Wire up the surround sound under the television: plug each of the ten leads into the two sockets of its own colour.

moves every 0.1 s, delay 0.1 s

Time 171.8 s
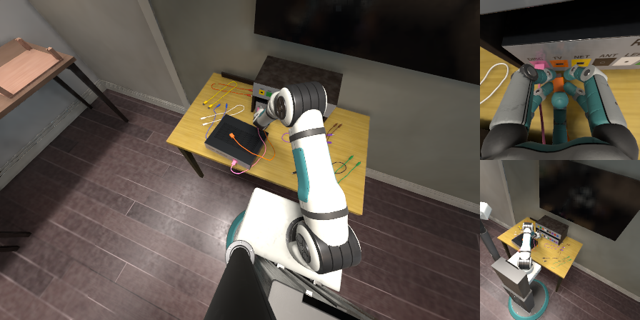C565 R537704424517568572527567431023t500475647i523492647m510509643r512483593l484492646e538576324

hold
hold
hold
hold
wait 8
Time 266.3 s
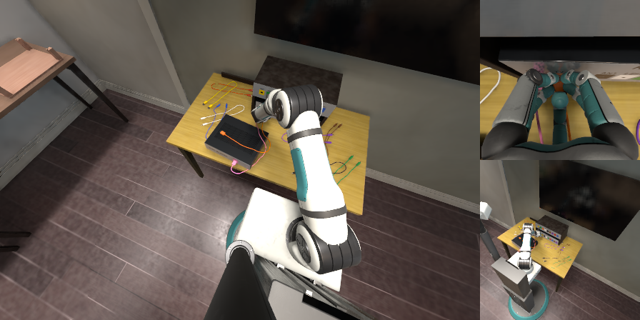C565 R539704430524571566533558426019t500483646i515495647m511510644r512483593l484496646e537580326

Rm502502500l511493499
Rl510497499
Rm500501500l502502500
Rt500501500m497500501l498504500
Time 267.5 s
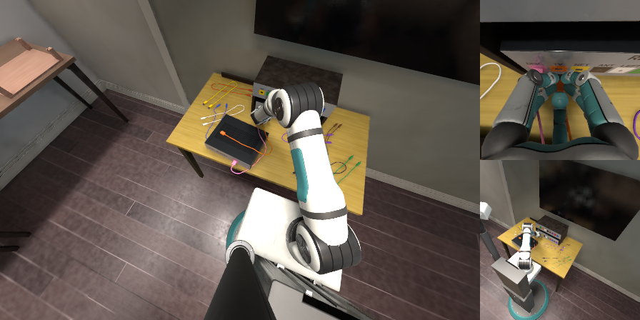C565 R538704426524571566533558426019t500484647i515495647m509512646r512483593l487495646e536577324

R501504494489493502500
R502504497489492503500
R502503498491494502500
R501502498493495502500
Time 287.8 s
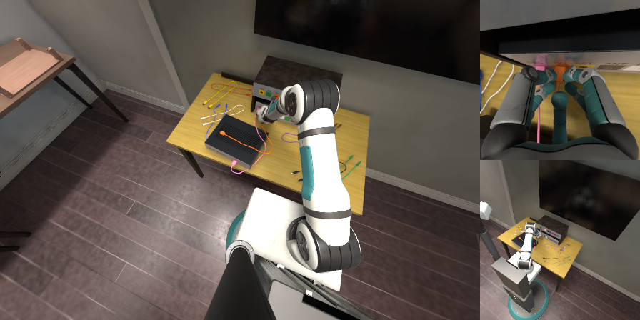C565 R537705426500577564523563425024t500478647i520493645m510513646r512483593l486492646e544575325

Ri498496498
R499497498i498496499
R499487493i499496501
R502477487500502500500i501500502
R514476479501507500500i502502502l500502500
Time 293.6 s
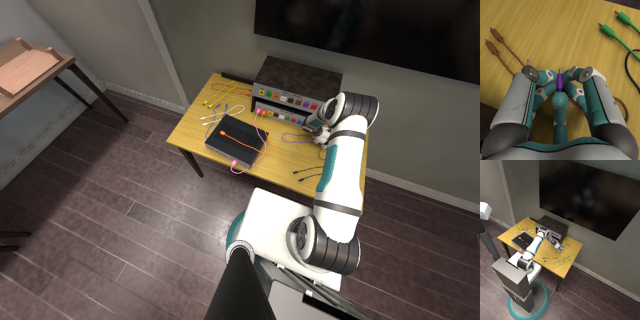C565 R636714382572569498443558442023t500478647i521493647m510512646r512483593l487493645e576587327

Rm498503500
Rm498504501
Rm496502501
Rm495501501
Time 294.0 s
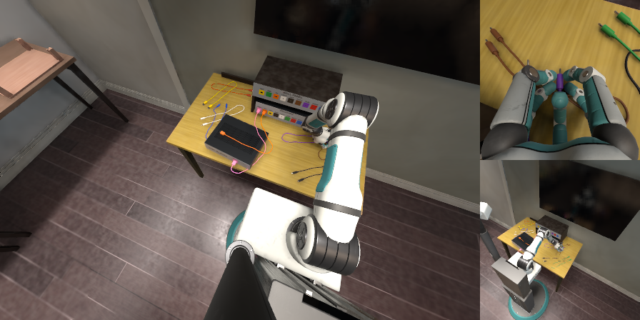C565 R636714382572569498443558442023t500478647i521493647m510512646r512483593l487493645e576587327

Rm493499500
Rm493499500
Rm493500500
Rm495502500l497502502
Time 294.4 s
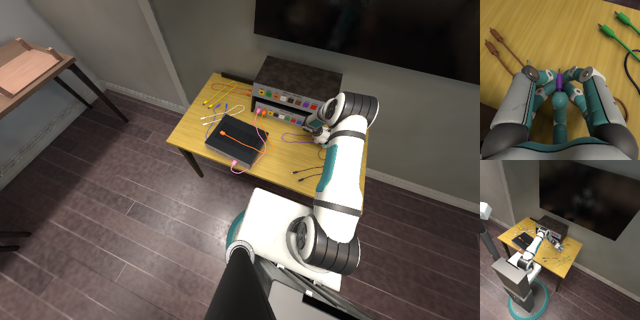C565 R636714381572569498443558442021t500478647i521493647m507509647r512483593l487493646e576587327

Rm497504499l495504502
Rm500507500l493506503
Rm502509500l490507503
Rm503508500l488508504
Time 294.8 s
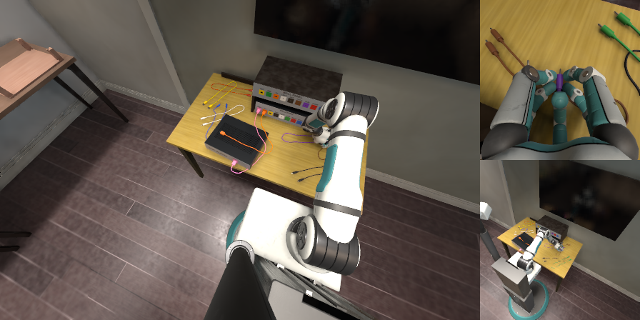C565 R637714382572569498443559443022t500478647i521493647m507512646r512483593l487495646e576587327

Rm504507501
Rm505504502l494502502
Rm504499503l497500501
Rm500492500l498500501
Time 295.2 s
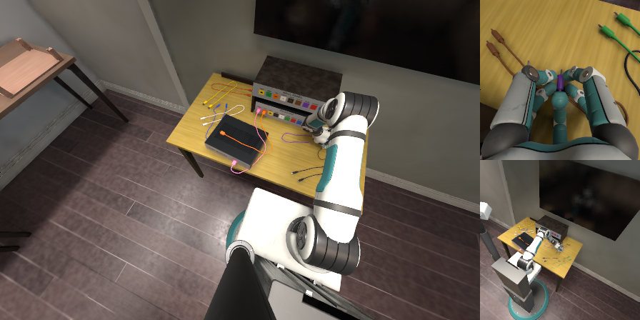C565 R637714382572569498443559443025t500478647i521493647m511515646r512483593l487494646e576587327

Rm498491499
R501502498m496493499
Rm497499500
Rm497502500l502504501
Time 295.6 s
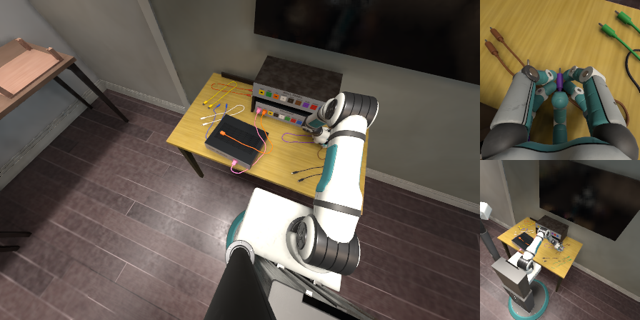C565 R636715382572569499443558443021t500478647i521493647m510507647r512483593l488493645e576587327

Rm487489490l514508490
Rl514511490
Rl513513489
Rl512515489
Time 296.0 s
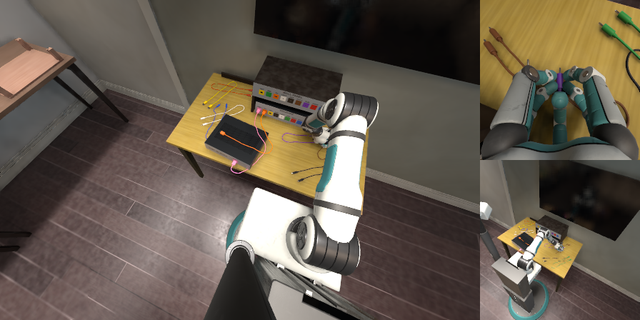C565 R636715381572569498443558442020t500478647i521493647m508507646r512483593l491494644e576587327

Rl512516489
Rl512515489
hold
hold
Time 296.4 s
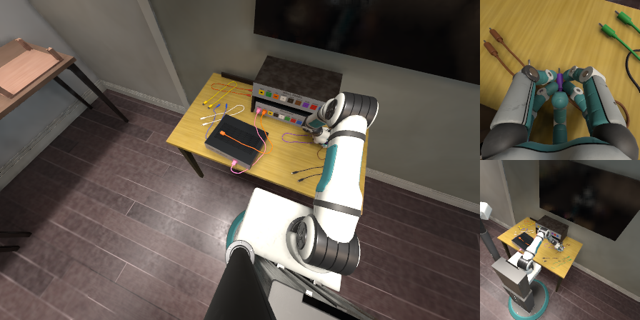C565 R637715382572569498443558443020t500478647i521493647m509507646r512483593l491495644e576587327

hold
R500485498
R499469498500499500500
R498457500500498498500
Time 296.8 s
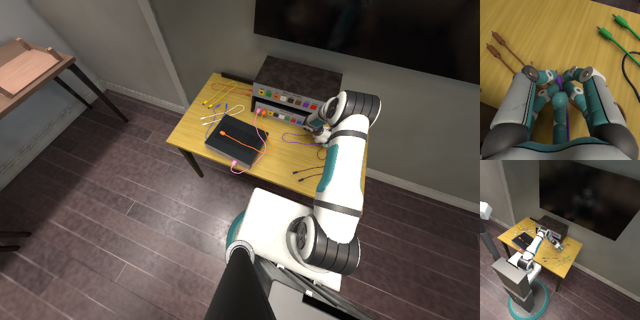C565 R636708381572569499443558442016t500478647i521493647m505501642r512483593l495507639e575581325

R496454500500497496500
R495452501500496493500
R495461500500497493500
R498481500
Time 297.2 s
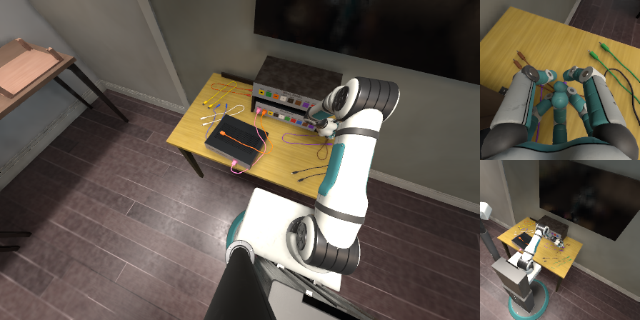C565 R634689382578563503451563440017t500478647i521493647m500495637r512483593l497511637e571569320

hold
R501500499
hold
Rm501506505l504493501
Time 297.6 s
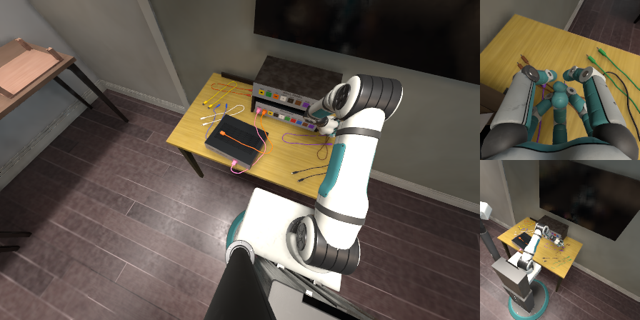C565 R634688382578562502451563440017t500478647i521493647m500494637r512483593l497511637e571568320

Rm505512507l488485509
Rl489485509
Rm504512506l490488507
Rm505511505
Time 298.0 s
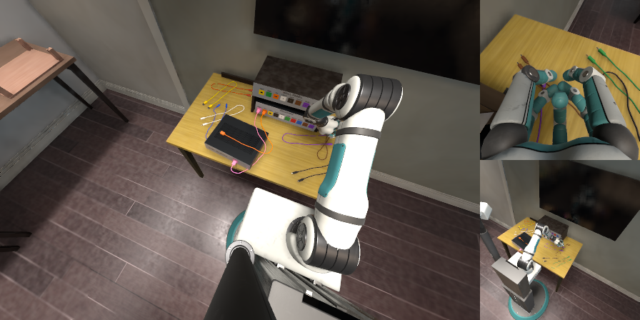C565 R634688382578562502451563440017t500478647i521493647m504505643r512483593l487497646e571568320

Rm505508504
Rl499499500
Rm502503501
hold
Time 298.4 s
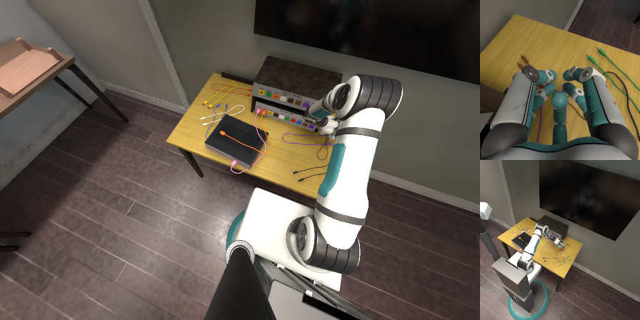C565 R634688382578562502451563440023t500478647i521493647m509512647r512483593l485495646e571568320

hold
R501512499500501502500
R502524498500502504500
R503529498500503504500
R502529498501503504500
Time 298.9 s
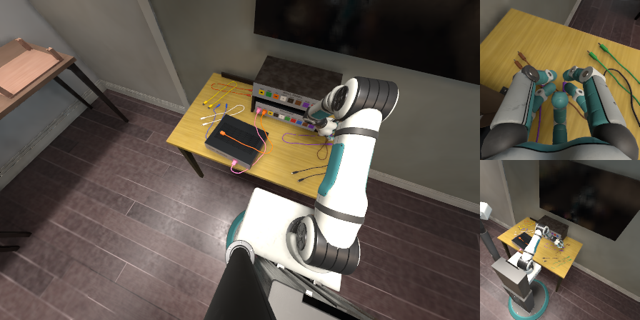C565 R635695382576565501448561440023t500478647i521493647m509513647r512483593l485495646e573574323

R501529498501503504500
R502526498500503504500
R501516498
hold
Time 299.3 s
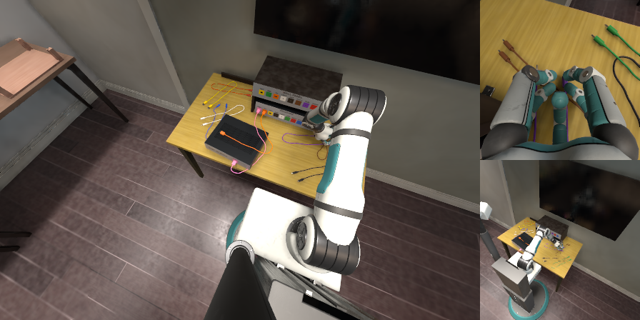C565 R635708381572569497442558443023t500478647i521493647m509513647r512483593l485495646e575582325

R500499499
hold
hold
R505506494500497500500
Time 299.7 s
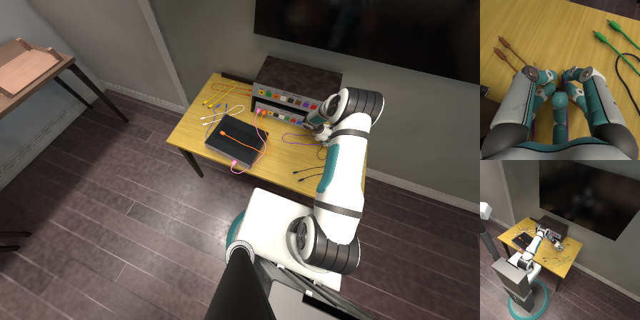C565 R635708381572569497442558443023t500478647i521493647m509513647r512483593l485495646e575582325

R508512489500494500500
R506513490
R502510496
R501506499
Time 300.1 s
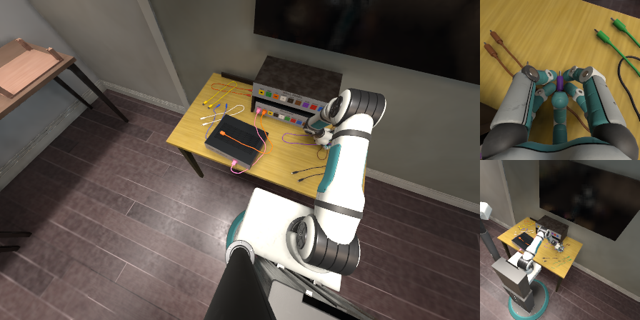C565 R637713379572569501445558440023t500478647i521493647m509513647r512483593l485495646e577584326

R500503499
hold
Rm500501500
R501500499m500502500
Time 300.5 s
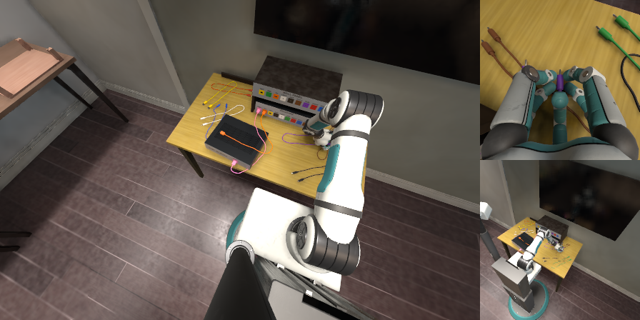C565 R637714379572569501445558440023t500478647i521493647m510512646r512483593l486494646e577584326

Rm500503500
Rm500503501
Rm500504501
Rm500504502
Rm499504502
Rm499504503
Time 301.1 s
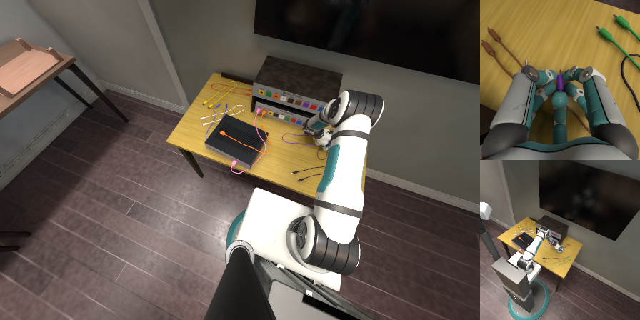C565 R637714379572569501445558440024t500478647i521493647m510513646r512483593l486494646e577584326

R501501498
R501502498
Rm500505502
R501502499m500507502
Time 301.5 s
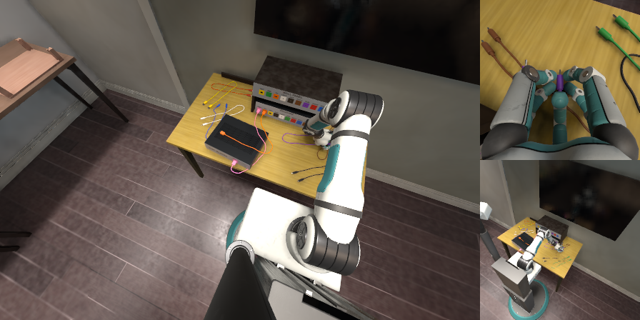C565 R637714379572569501445558440023t500478647i521493647m509512647r512483593l486494646e577584326

Rm500508501
Rm500509501
Rm500510501
R501502499497500500500m499510502
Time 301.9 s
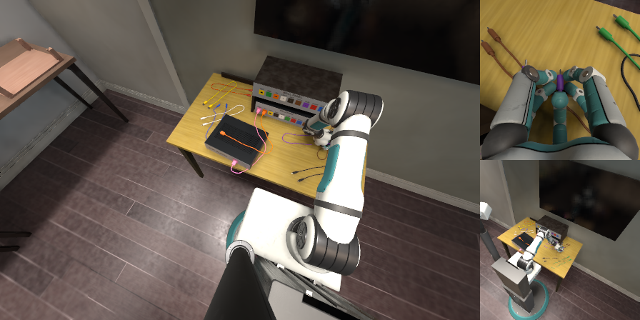C565 R637714379572569501445558440024t500478647i521493647m510513646r512483593l486494646e577585326

R500502499494500500500m498510503
R500502498495500501500
Rm496506503
Rm495504502
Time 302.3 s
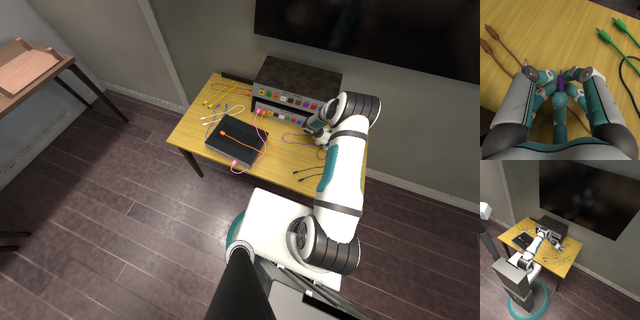C565 R637714379572569497445555436025t500478647i521493647m510514646r512483593l487494645e577586326

Rm494503502
hold
Rm496504501
Rm499503500l507505499
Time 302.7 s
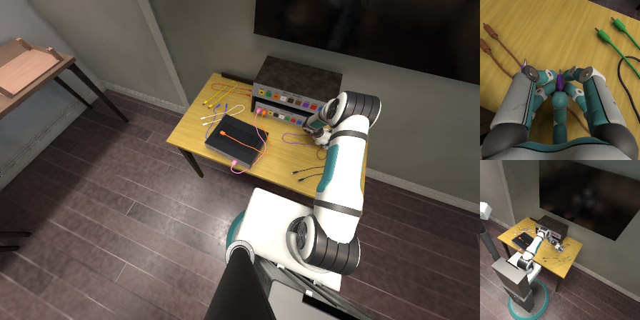C565 R637714379572569497445554436022t500478647i521493647m508512647r512483593l486493646e577586327

Rm497497500l515507490
Rm490487490l515507490
Rl514508489
Rl513511489
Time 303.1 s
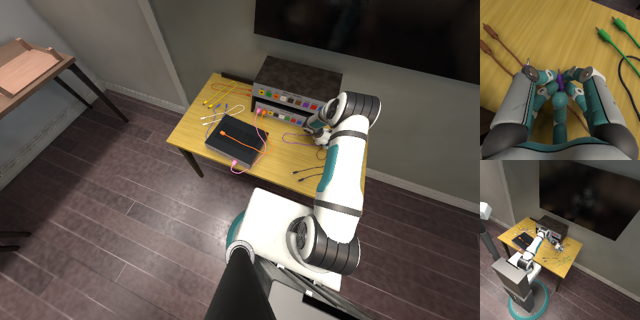C565 R637715379572569497445554436022t500478647i521493647m510510647r512483593l493494643e577586327

R501500499l512514489
hold
hold
Rl512511489
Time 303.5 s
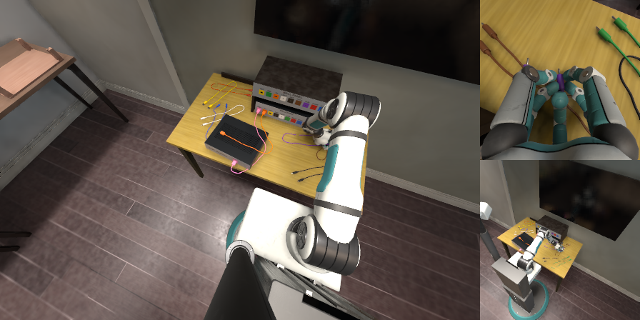C565 R637715379572569497445554436022t500478647i521493647m510510646r512483593l493496643e577586327

hold
hold
R500485499
R500468499500499499500
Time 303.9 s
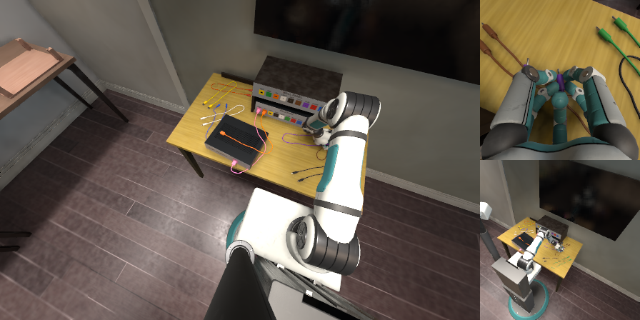C565 R637715379572569497445554436022t500478647i521493647m510510646r512483593l493496642e577584326

R498457500500498498500
R496453500500497496500
R495452501501496493500
R494452502502495491500
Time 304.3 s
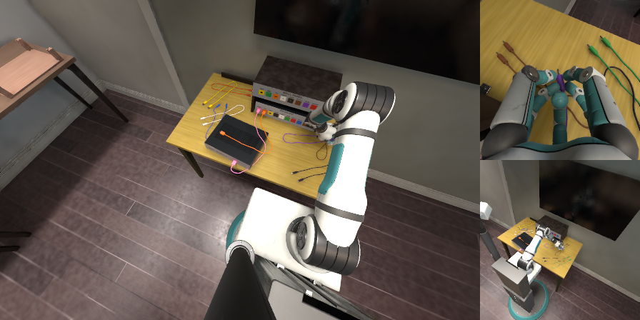C565 R636696379575566500450557435023t500478647i521493647m510510647r512483593l493497642e573570320

R492453503502494489500
R491453502502494488500
R490454502503493487500
R491455503503492486500
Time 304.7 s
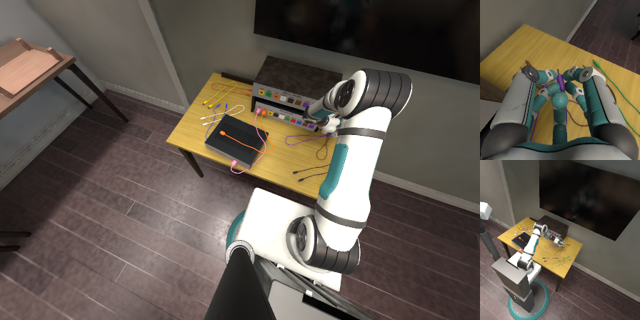C565 R632675381585553510467566433023t500478647i521493647m510510647r512483593l493497642e567559314

R491456503504491485500
R491456502505491485500
R490456502505491485500
R491457502505491486500
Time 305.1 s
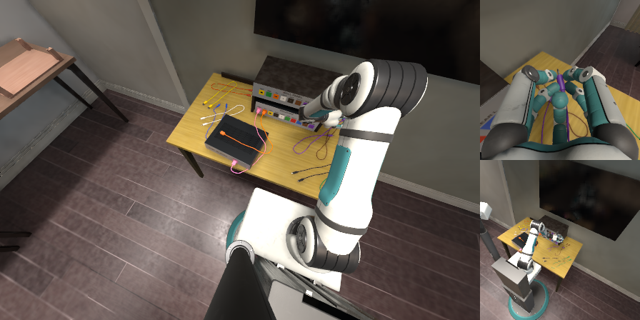C565 R628655383592532524491575434023t500478647i521493647m510510647r512483593l493497642e562551308

R491458502505490487500
R492458502506490488500
R493458502506490490500
R494458501505491491500
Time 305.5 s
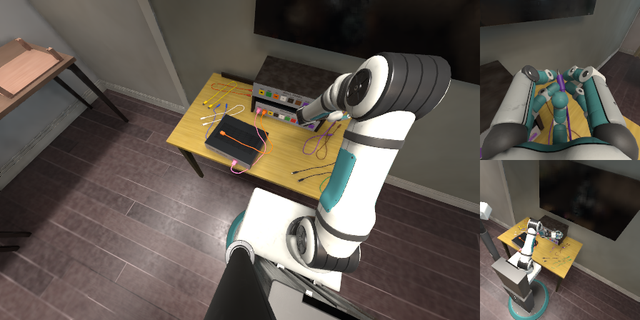C565 R624636385591512540515580441023t500478647i521493647m510510647r512483593l493497642e560544301

R494458500505491492500
R495458501504490494500
R496458501503491496500
R497457500502491498500
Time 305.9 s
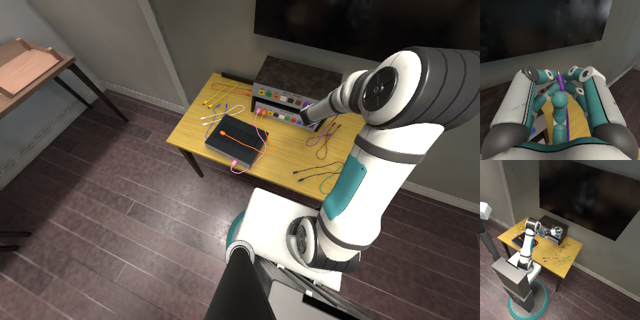C565 R621618387585500553531581450023t500478647i521493647m510510647r512483593l493497642e560536289

R498457499501491499500
R499456498500491499500
R500457498500492500500
R501456498500492500500
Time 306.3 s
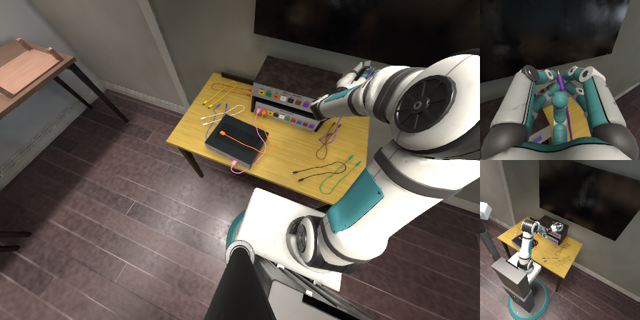C565 R620599387577498564539581455023t500478647i521493647m510510647r512483593l493497642e559529273

R501456498500493500500
R501456498500493500500
R502457498501494500500
R502457497501495500500
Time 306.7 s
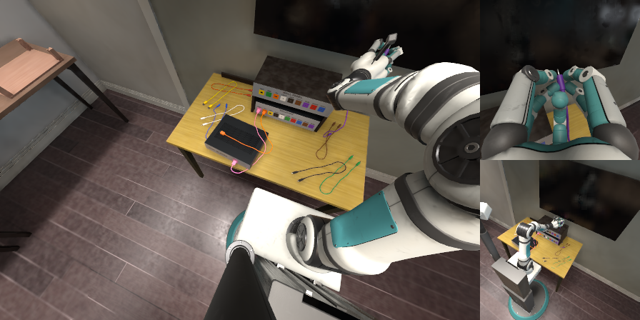C565 R620580387570498572543581460023t500478647i521493647m510510647r512483593l493497642e556525258

R501456498500495500500
R501456498500495500500
R501457498
R501458498500498500500
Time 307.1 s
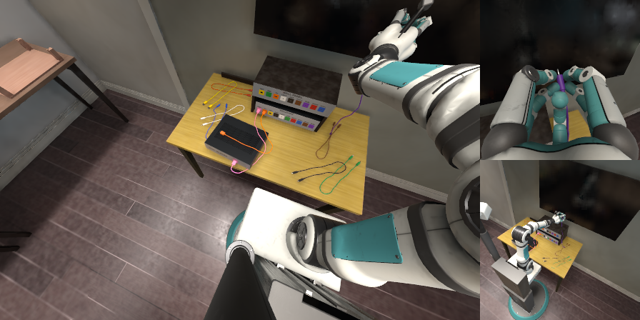C565 R620561387564498576546581463023t500478647i521493647m510511647r512483593l493497642e554524248

R501464499
R501472498
R501485499
R500494499
